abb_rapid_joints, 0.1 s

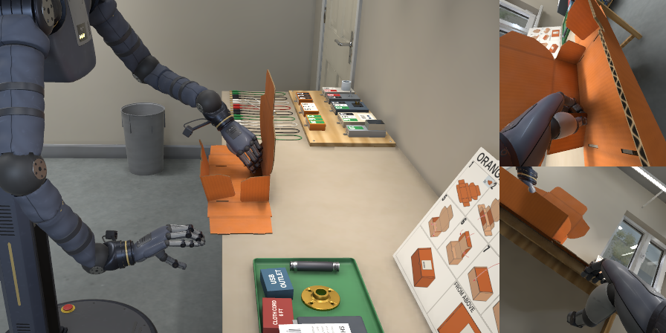R joints 4 37 -74 64 -108 -73 158, 398 -231 776, 84 17 -52, 51 10 86, 72, tips 15 3 125, 21 90 125, 4 90 125, -12 91 121, -28 92 108. L joints 25 31 -55 94 17 -43 -14, 540 111 859, 43 24 -87, -48 87 0, 0, tips 17 -57 121, 19 -71 124, 1 -58 130, -12 -54 121, -23 -56 109. Torso joints 834. Base. Camera 524 -1392 1505, 1 92 -40, 100 0 3
T_ROB_R: MoveAbsJ [4.1,36.6,-74.3,64.0,-108.5,-72.6,157.6], vmax, fine, tool0;
T_ROB_R: g_MoveTo 71.8;
T_ROB_R: Set_thumb [15.2,3.4,124.6];
T_ROB_R: Set_index [20.8,90.1,125.2];
T_ROB_R: Set_middle [4.1,90.4,125.2];
T_ROB_R: Set_ring [-12.3,91.2,121.4];
T_ROB_R: Set_little [-27.6,92.5,108.0];
T_ROB_L: MoveAbsJ [25.2,30.8,-54.9,93.9,17.4,-43.4,-13.9], vmax, fine, tool0;
T_ROB_L: g_MoveTo 0.0;
T_ROB_L: Set_thumb [16.7,-56.7,121.2];
T_ROB_L: Set_index [19.2,-71.3,124.2];
T_ROB_L: Set_middle [0.6,-58.0,129.7];
T_ROB_L: Set_ring [-12.1,-54.5,120.9];
T_ROB_L: Set_little [-23.4,-55.8,108.7];
Set_torso [833.7];
Set_base [0.0,0.0,0.0];

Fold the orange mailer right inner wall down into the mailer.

T_ROB_R: MoveAbsJ [7.1,34.4,-74.1,60.1,-108.3,-70.3,159.4], vmax, fine, tool0;
T_ROB_R: g_MoveTo 71.9;
T_ROB_R: Set_thumb [15.3,3.4,124.7];
T_ROB_R: Set_index [20.8,90.3,125.0];
T_ROB_R: Set_middle [4.1,89.9,125.3];
T_ROB_R: Set_ring [-12.4,91.0,121.4];
T_ROB_R: Set_little [-28.0,92.1,108.0];
T_ROB_L: MoveAbsJ [25.8,29.7,-55.9,90.6,19.0,-43.6,-14.5], vmax, fine, tool0;
T_ROB_L: Set_thumb [21.5,-90.2,97.0];
T_ROB_L: Set_index [20.5,-63.2,123.0];
T_ROB_L: Set_middle [5.9,-33.7,117.6];
T_ROB_L: Set_ring [-11.5,-50.9,119.5];
T_ROB_L: Set_little [-27.8,-58.7,109.3];
Set_torso [832.7];
Set_base [-0.1,0.0,0.0];
